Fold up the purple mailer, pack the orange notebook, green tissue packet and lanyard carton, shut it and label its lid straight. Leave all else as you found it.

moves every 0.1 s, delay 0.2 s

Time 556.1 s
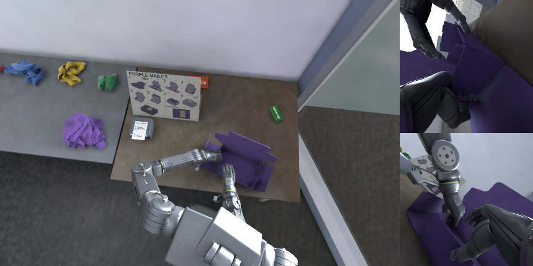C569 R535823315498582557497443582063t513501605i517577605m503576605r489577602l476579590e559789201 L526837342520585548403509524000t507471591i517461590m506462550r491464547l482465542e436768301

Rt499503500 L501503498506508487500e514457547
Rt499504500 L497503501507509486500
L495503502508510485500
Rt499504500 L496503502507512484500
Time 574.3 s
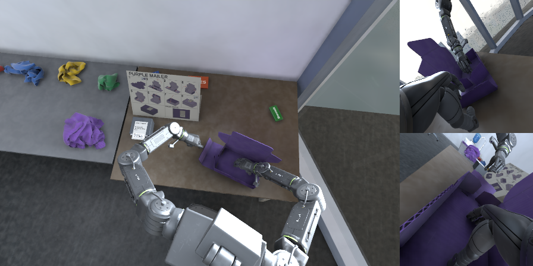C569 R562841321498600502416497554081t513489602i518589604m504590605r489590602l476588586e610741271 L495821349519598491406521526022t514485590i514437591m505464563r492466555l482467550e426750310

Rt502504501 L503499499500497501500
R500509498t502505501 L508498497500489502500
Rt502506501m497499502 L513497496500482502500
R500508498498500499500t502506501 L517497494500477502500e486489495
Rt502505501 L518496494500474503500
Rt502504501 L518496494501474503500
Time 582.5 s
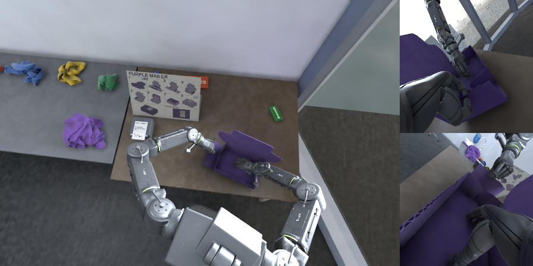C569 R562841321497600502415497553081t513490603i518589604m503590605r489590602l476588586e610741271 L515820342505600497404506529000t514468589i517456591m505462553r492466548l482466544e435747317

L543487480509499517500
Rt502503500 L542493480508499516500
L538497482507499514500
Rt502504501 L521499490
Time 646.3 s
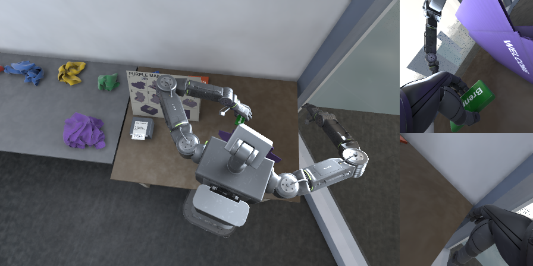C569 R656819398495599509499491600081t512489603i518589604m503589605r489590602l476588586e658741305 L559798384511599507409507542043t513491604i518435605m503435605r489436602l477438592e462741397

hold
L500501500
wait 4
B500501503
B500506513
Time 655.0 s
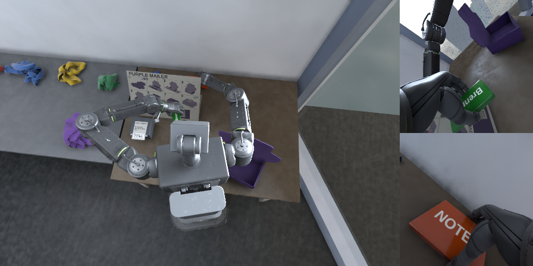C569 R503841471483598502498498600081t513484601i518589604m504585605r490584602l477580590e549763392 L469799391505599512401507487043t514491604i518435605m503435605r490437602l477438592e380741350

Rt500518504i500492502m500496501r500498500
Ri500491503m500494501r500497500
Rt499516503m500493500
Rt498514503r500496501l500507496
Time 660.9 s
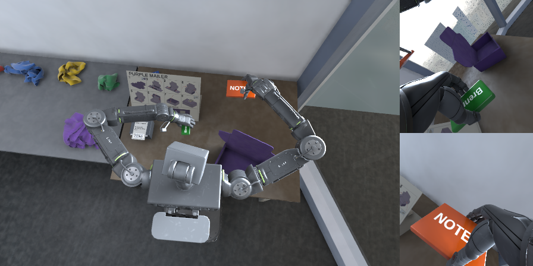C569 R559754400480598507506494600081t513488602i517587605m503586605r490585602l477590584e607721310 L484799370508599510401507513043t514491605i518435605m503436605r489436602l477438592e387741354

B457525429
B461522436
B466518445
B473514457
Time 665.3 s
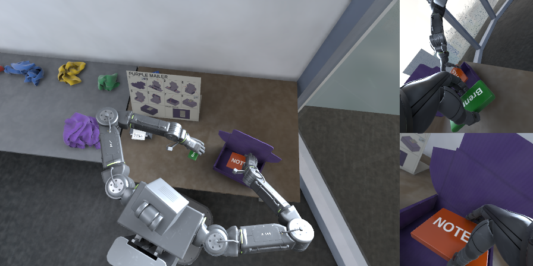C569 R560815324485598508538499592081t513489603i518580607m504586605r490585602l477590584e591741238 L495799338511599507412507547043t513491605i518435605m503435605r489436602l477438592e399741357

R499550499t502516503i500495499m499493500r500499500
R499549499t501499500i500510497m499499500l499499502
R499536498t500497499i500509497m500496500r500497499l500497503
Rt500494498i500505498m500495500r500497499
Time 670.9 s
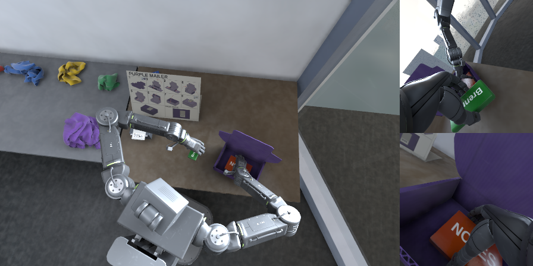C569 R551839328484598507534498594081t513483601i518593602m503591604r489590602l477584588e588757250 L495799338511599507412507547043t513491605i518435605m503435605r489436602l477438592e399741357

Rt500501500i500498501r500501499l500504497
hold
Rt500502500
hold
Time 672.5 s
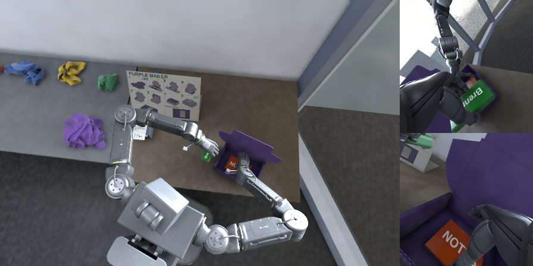C569 R552822326484598508534498594081t513482599i518597599m503598601r489598598l477595580e591747244 L516799335509600503414506550043t513491605i518435605m503435605r489436602l477438592e421742360

R532459455500508498500t500500501i500499501 L567532487499496505500
R541459463500512497500t500501501r500499500l499499500 L557538490499496505500
R548459470500515495500t500504502i500498501m500498501 L539532493
R553458474500517494500t500501500m500499500r500499501l500500501 L521520496500498502500
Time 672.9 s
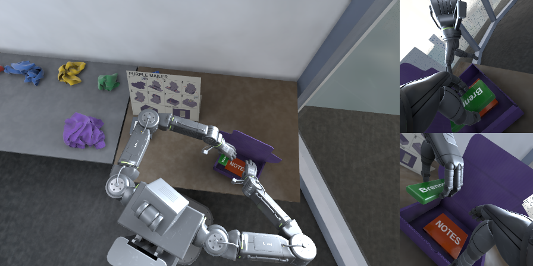C569 R559809310486599509537497593081t513481599i518598599m503597601r489598598l477594581e590742221 L538806331503600500413503549043t513491605i518435605m503435605r489436602l477438592e446747356

R556458476500519494500l501498502
R557457477500519494500t500499500l500499501
R558457477500520494500t500503501i500498501m500499501
R558458478500520494500t500501501i500499501r500499500
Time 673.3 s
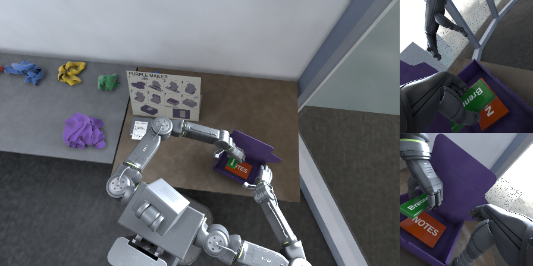C569 R575796302492599511552495585081t513483600i518596600m503596601r489597598l477594581e585743204 L548814329499600499412500547043t513491605i518435605m503435605r489436602l477438592e457752350

R559458478500520494500t500504501i500498501m500499500 L499499500
R558458478500520494500t500499499i500499500l500499501
R558457478500520493500t500499500m501500500e496504496
R558457478500520493500i500501500m500501500r500499501
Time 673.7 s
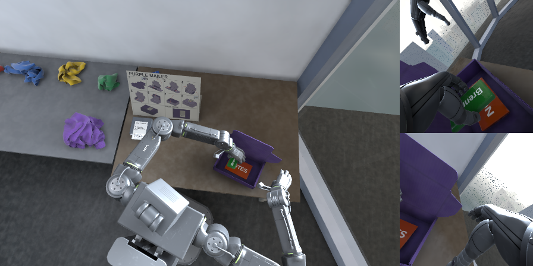C569 R593784295500599512568491573081t513485601i518595601m503595602r489596599l476593582e582744197 L548815329500600500412500547043t513491605i518435605m503435605r489436602l477438592e457753350

R558457478500520493500t500503501i500499501m501500500
R558457478500519493500t500501500i500500501m500499501
R559457479500520493500i500499500
R557458479500519494500t500499500i500499500m500499501r500499500l500499501
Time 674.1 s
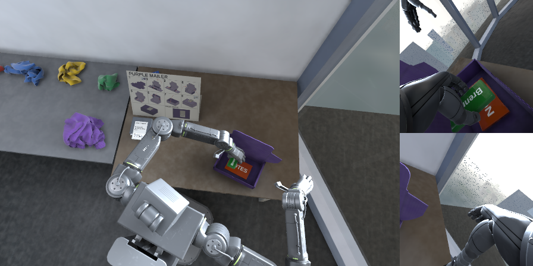C569 R612771288509599511581486557081t513484601i518594601m503595602r489595599l476592583e581745195 L548814329500600500412500547043t513491605i518435605m503435605r489436602l477438592e457752350

R549463482500517494500m500499501
R540470485500514495500
R533475488500512495500
R529478489500510496500t500501500m500499500r500500501
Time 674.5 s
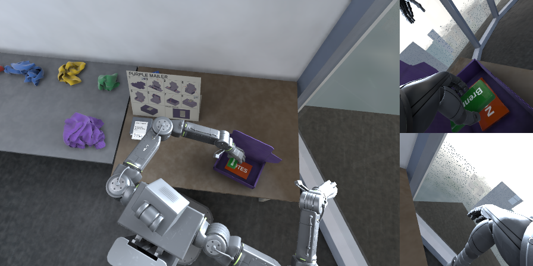C569 R630759282516598509590481540081t513485601i518593602m504594603r489594600l476592583e582742198 L548814329500600500412500547043t513491605i518435605m503435605r489436602l477438592e457752350

R524481491500509496500l500501499e505492509
R519484492500507497500e504494508
R515487494500505498500e503495507
R512489494500505498500e502497507
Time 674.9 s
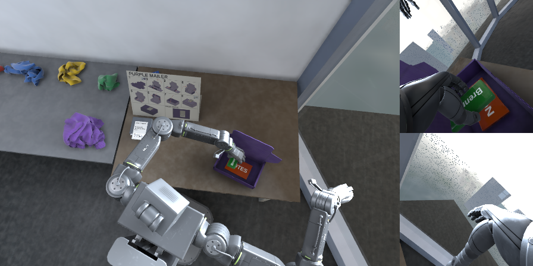C569 R640752278521598506593478530081t513486601i518593602m504593603r489594600l476591583e584740201 L548814329500600500412500547043t513491605i518435605m503435605r489436602l477438592e457752350

R512490495500504498500e502497506
R511490495500504498500e503498506
R511490495500504498500e503498506
R511490494500505498500e500484502 Le500500499
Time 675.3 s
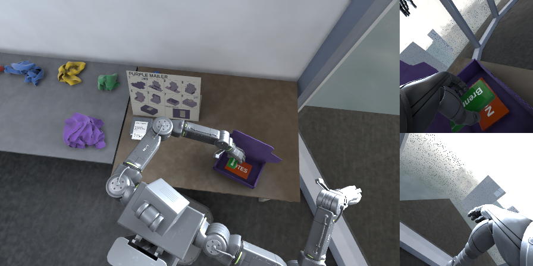C569 R644748277523597506594476525081t513486601i518593602m504593603r489594601l477590584e585739203 L548814329500600500412500547043t513491605i518435605m503435605r489436602l477438592e457752350

R511490494500505499500e500482502 Le500500499
R508492496500504499500e499482502 Le500501499
R504494498e499483501 Le500501499
Re498484499 Le500501499
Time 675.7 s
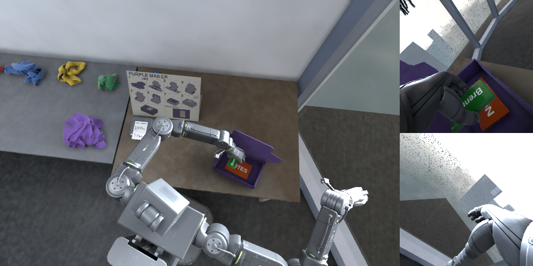C569 R649745275525597505594474520081t513486601i518593602m504593603r489594601l477590584e585738204 L548814329500600500412500547043t513491605i518435605m503435605r489436602l477438592e457752350

Re498484498 Le500501499
Re498484498 Le500501499
Re498484498 Le500501499
Re498484498 Le500501499
Re498484498 Le500501499
Re498484498 Le500501499
Re498484498 Le500501499
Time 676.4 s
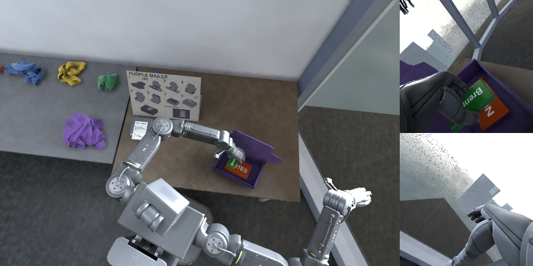C569 R650744274526596505595474519081t513486601i518593602m504593603r489594601l477591583e586738205 L548814329500600500412500547043t513491605i518435605m503435605r489436602l477438592e457752350

R498499499500500500500 L498504499
L497516499
L496530499
L497540499
L497543499
L498541499e506525489
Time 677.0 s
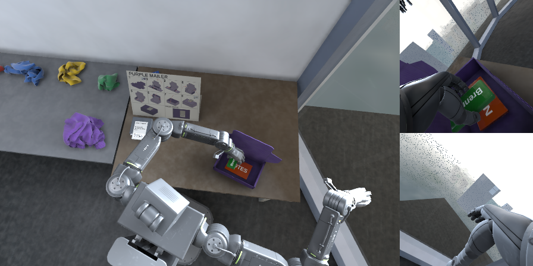C569 R650744274526596505595474519081t513486601i518593602m504593603r489594601l477591583e585738205 L548818329500600500412500547043t513491605i518435605m503435605r489436602l477438592e457755350

L498536499e506521490
L498527499
L499519499t499494499i500503500r500501500
L499510500t500499500i500501500m500501500r500501500
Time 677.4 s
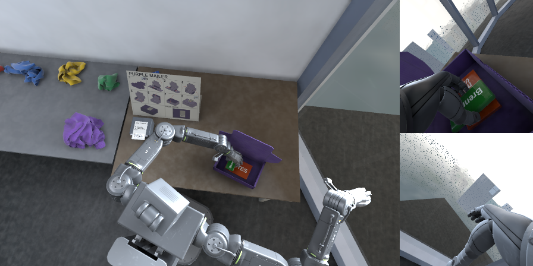C569 R650744274526596505595474519081t513486601i518593602m504593603r489594601l477592583e585737205 L547831329499600500412500547043t513491605i518435605m503435605r489436602l477438592e458763347

Lt500501500i500499500m500499500r500499500l500499500
Lt500501500i500498500m500498500r500498500l500498500
Lt500501500i500498500m500497500r500497500l500497500
Lt500502500i500497500m500497500r500497500l500497500
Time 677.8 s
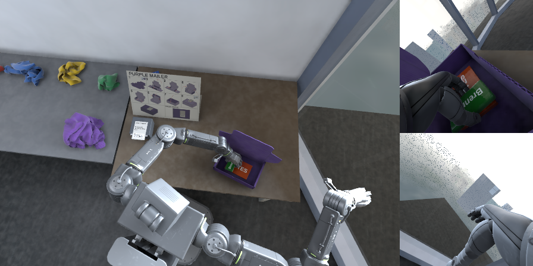C569 R650744274526596505595474519081t513486601i518593602m504593603r489594601l477592583e585738205 L547836329500600500412500547046t513493605i518435605m503435605r489436602l477437592e459766345

Lt500506500i500492500m500491500r500490500l500490500
Lt500506500i500491500m500491500r500490500l500488499
Lt499503500
Lt499500500l500496499
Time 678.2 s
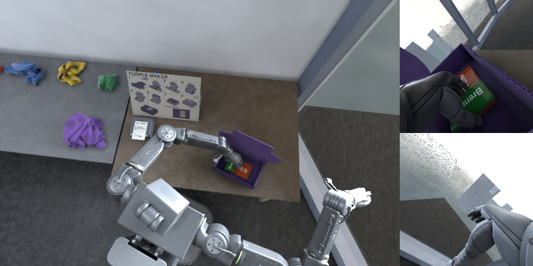C569 R650744274526596505595474519081t513486601i518593602m504593603r489594601l477592583e585738205 L547836329500600500412500547057t513497605i518428605m503428605r489428603l477429592e459766345

hold
Lt500499500l500499500
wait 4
L498498499
hold
hold
hold
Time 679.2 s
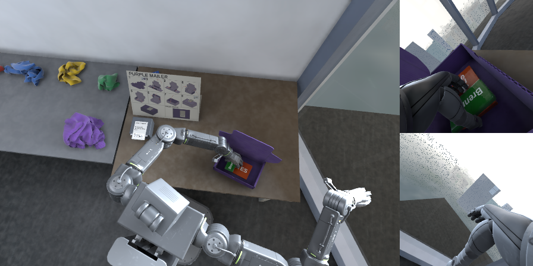C569 R650744274526596505595474519081t513486601i518593602m504593603r489594601l477592583e585738205 L547836329500600500412500547062t513498605i518424605m503424605r489423602l477422591e459766345

L499485500
L499471500
L499459500
L497454499
L490451494e489467514
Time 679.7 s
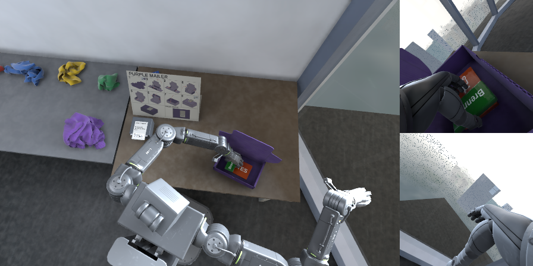C569 R650744274526596505595474519081t513486601i518593602m504593603r489594601l477592583e585738205 L547834329500600500412500547062t513498605i518424605m503424605r489423602l477422591e458764346

L480448489e482462517
L470448483500500499500e475459519
L462450479e470460518
L458453476e468462516
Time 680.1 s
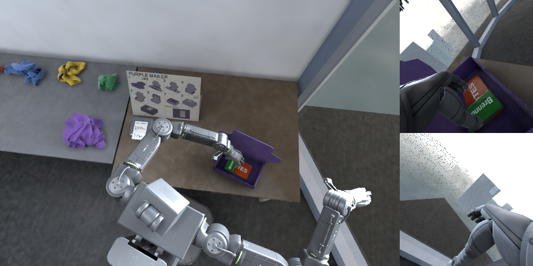C569 R650744274526596505595474519081t513486601i518593602m504593603r489594601l477592583e585738205 L546818328500600500412500547062t513498605i518424605m503424605r489423602l477422591e455754351

L455455474
L454456473
L454457472499499501500
L454457472
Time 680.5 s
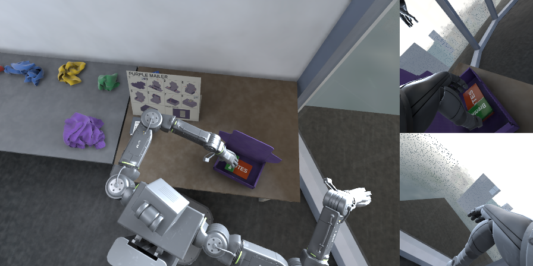C569 R650744274526596505595474519081t513486601i518593602m504593603r489594601l477592583e585737204 L534803322501600501412501547062t513498605i518424605m503424605r489423602l477422591e445742356

L456459473e470470502
L467470480
L480483488
R499499500
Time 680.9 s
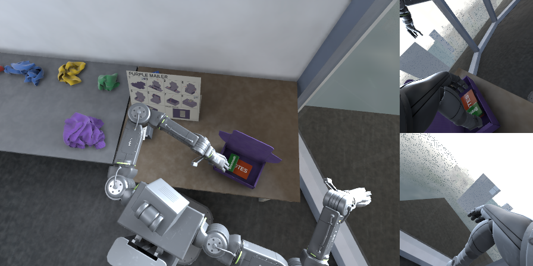C569 R650744274526596505595474519081t513486601i518593602m504593603r489594601l477592583e585737205 L520790314501600500411501546062t513498605i518424605m503424605r489423602l477422591e435732358

hold
hold
hold
L498499499
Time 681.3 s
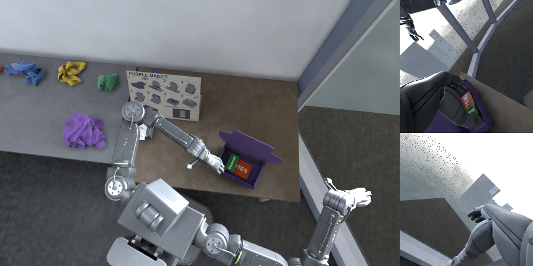C569 R650744274526596505595474519081t513486601i518593602m504593603r489594601l477592583e586737205 L516786311500600500411500546062t513498605i518424605m503424605r489423602l477422591e431729358

R500496499500500499500
R504491499501501497500
R511484499502502495500
R517476499503504493500
R524470498503505491500
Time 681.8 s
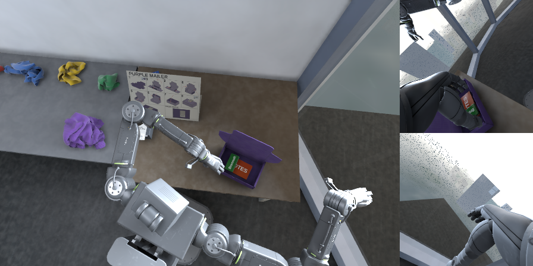C569 R651743274527596505594472518081t513486601i518593602m504593603r489594601l477592583e586737205 L516786311500600500411500546062t513498605i518424605m503424605r489423602l477422591e431729358

R529467496504507489500e506499518 Le501501501
R534468494505508489500e508502521
R537474490506509490500e507508523 Le502501500
R540484486506510492500e508511523
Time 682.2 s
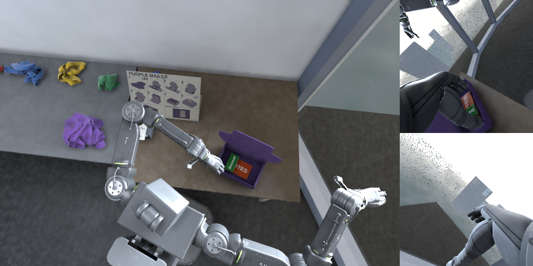C569 R659734274536593506592463512081t513486601i518593602m504593603r489594601l477592583e587736208 L516786311500600500411500546062t513498605i518424605m503424605r489423602l477422591e431729358

R541496480506512494500e506516523 Le502501500
R541510473505513497500e505520520 Le501500500
R539523467504514500500e504524517 Le502500500
R535534462503514502500e502525514
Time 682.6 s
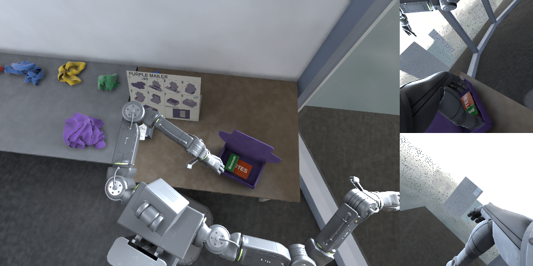C569 R672729270544589508590456500081t513486601i518593602m504593603r489594601l477592583e589738215 L516786311500600500411500546062t513498605i518424605m503424605r489423602l477422591e431729358

R530540460503513504500e501524510
R523540462502512505500e500522508
R516535467501510504500e500519506
R509526476500507503500e499515504
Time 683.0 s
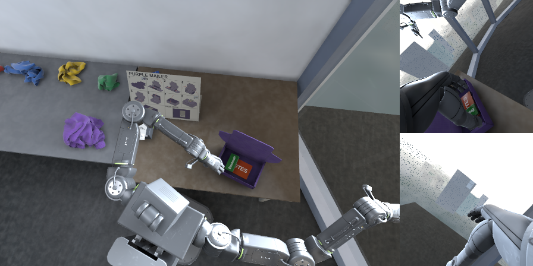C569 R683739259543590506590458486081t513486601i518593602m504593603r489594601l477592583e590745220 L516786311500600500411500546062t513498605i518424605m503424605r489423602l477422591e431729358

R504516485e500509503
Re500504502
hold
hold
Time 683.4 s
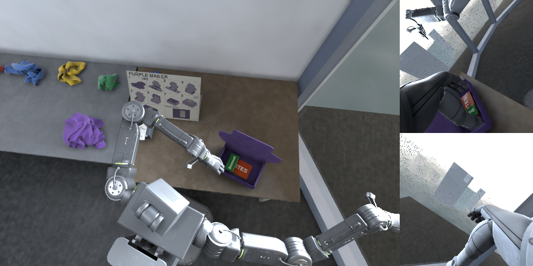C569 R687747252540592503590462479081t513486601i518593602m504593603r489594601l477592583e590750220 L516786311500600500411500546062t513498605i518424605m503424605r489423602l477422591e431729358

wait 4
R497498499
hold
hold
hold
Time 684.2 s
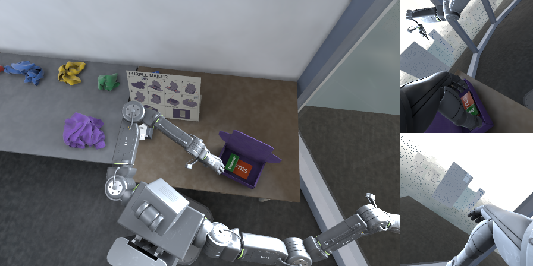C569 R687748251540592503590462479081t513486601i518593602m504593603r489594601l477592583e590750220 L516786311500600500411500546062t513498605i518424605m503424605r489423602l477422591e431728358

hold
B496503502
B487509505
B475517509
B464523512
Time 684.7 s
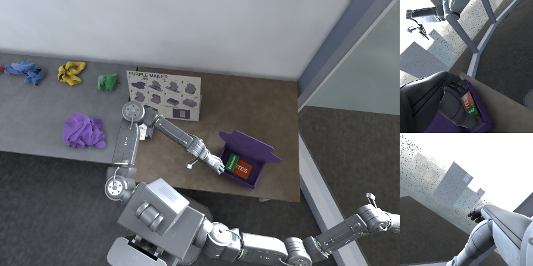C569 R687748251540592503590462479081t513486601i518593602m504593603r489594601l477592583e589750220 L515786311500600500411500546062t513498605i518424605m503424605r489423602l477422591e431728358

B455529516
B449533518
B446535519
B445535519
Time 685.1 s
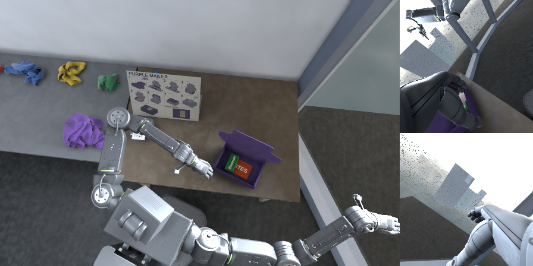C569 R672747251540592504591461482081t513486601i518593602m504593603r489594601l477592583e576750216 L499786304500600500410500543062t513498605i518424605m503424605r489423602l477422591e412728349

R499501500 B447534519
B452531518
B460526515
B469520511
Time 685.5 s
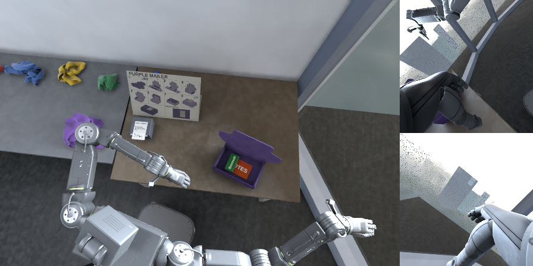C569 R648747249539592506591462487081t513486601i518593602m504593603r489594601l477592583e554750209 L472786293500600500407500538062t513498605i518424605m503424605r489423602l477422591e384728333

B480513507
hold
B499504502
B502510504
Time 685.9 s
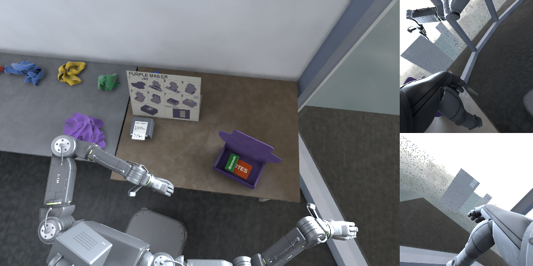C569 R632747247539592508592461490081t513486601i518593602m504593603r489594601l477592583e541750205 L455786285501600500406501534062t513498605i518424605m503424605r489423602l477422591e367729322

B502520507
B503528510
B503536512
B503543515
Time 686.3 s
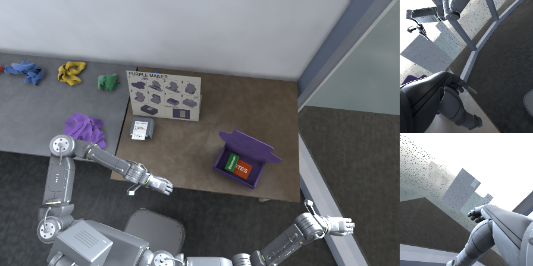C569 R632749250538592508592462491081t513486601i518593602m504593603r489594601l477592583e537750208 L455786287500600500406500534062t513498605i518424605m503424605r489423602l477422591e361729323

B503549517
B504555520
B505560521
B505565523
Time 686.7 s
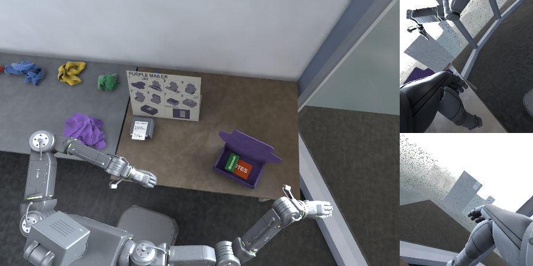C569 R611747268539592510592462495081t513486601i518593602m504593603r489594601l477592583e522750220 L433786296500600500404500529062t513498605i518424605m503424605r489423602l477422591e341728328

B505568524
B505571526
B505573526
B505575526
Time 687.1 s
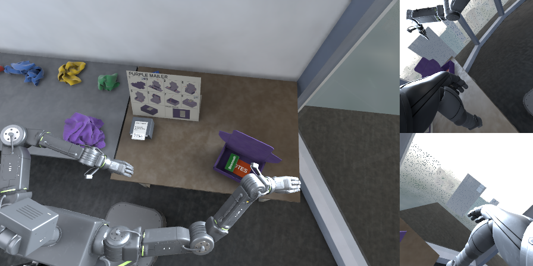C569 R583747292538592512592462501081t513486601i518593602m504593603r489594601l477592583e496750238 L403786308500600500403500523062t513498605i518424605m503424605r489423602l477422591e309728334

B505575526
B505573526
B505571526
B505568525
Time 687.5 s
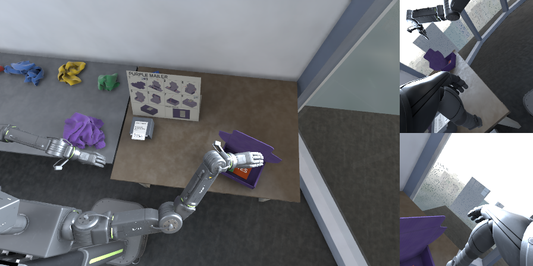C569 R548747317537592515592462508081t513486601i518593602m504593603r489594601l477592583e466750256 L367786320500600500401500516062t513498605i518424605m503424605r489423602l477422591e272728338

B504565523
B504560521
B504555519
B504549518
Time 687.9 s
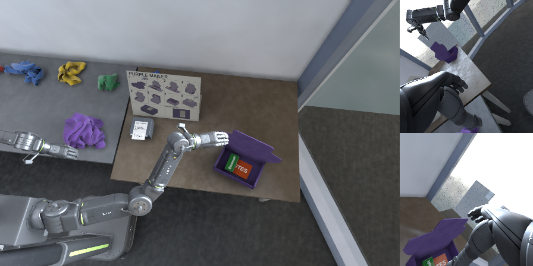C569 R514747338536592518591462515081t513486601i518593602m504593603r489594601l477592583e436750272 L333786328500600500400500508062t513498605i518424605m503424605r489423602l477422591e237728340

B503543515
B503535513
B503527510
B502519507
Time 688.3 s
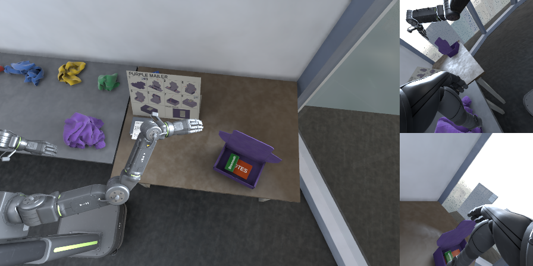C569 R487747352535592519590462520081t513486601i518593602m504593603r489594601l477592583e413750282 L307786332501600500400501503062t513498605i518424605m503424605r489423602l477422591e211728339

B501512504
B501505501
R501500498 B506500501
B513499502
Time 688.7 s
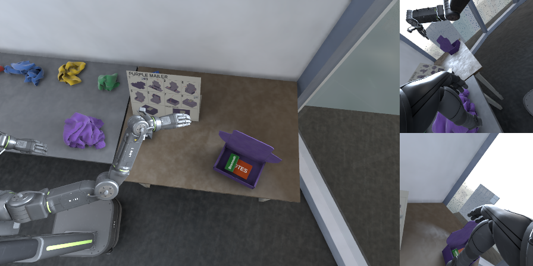C569 R476747358534592520590462522081t513486601i518593602m504593603r489594601l477592583e404750286 L297786334501600500400501501062t513498605i518424605m503424605r489423602l477422591e200728339

B522500504
B529501504
B536501505
B543502507
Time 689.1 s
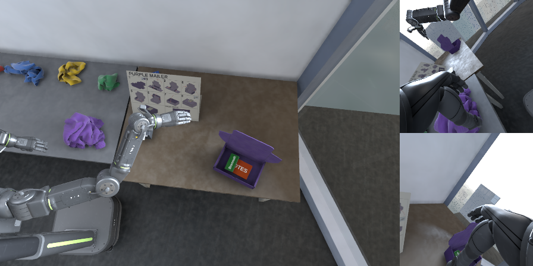C569 R477748363534592521590462522081t513486601i518593602m504593603r489594601l477592583e403750292 L297786338500600500400500501062t513498605i518424605m503424605r489423602l477422591e200729343

B549502508
B553502508
B556501509
B559502510
